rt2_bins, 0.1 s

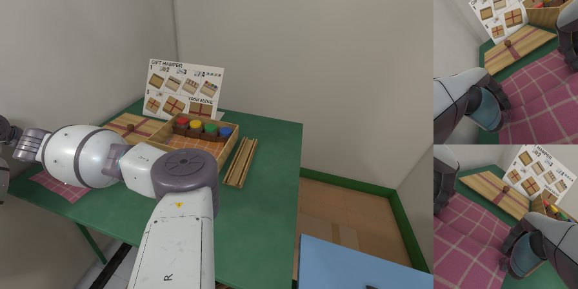R 710 376 819, 1 -1 -100, 99 -10 2, 12, tips 22 43 151, 30 73 152, 6 77 153. L 728 571 820, 1 0 -100, -100 5 -1, 1, tips 23 -51 149, 30 -70 152, 6 -74 152. Base. Camera 312 -190 1376, 77 22 -60, 29 -96 1

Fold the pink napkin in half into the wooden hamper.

0 128 128 128 128 128 128 255 128 127 129 128 129 128 128 128 128 129 128 128 128 128 128 255 128 131 129 128 126 129 128 128 128 128 128 128
